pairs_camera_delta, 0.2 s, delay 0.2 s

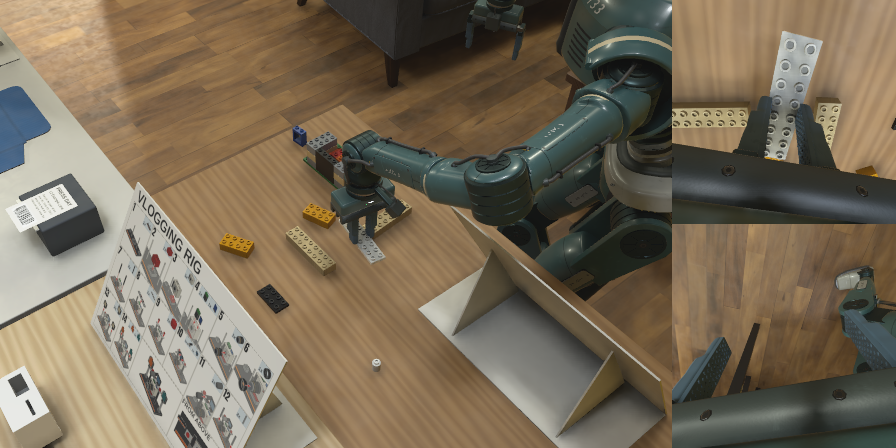R 392 -442 1851, 1 67 74, 89 33 -31, 110. L 50 18 1417, 1 68 73, -88 35 -32, 25. Base. Camera 1144, 0 -68 -73

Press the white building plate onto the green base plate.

R: position x=+0 y=+0 z=+0 rotation rx=-0.1 ry=-0.1 rz=+0.1 | L: position x=+0 y=-89 z=+70 rotation rx=+0.2 ry=-3.6 rz=-3.8 grip=-10 | base forward=+0 left=+0 turn_left=+0.0
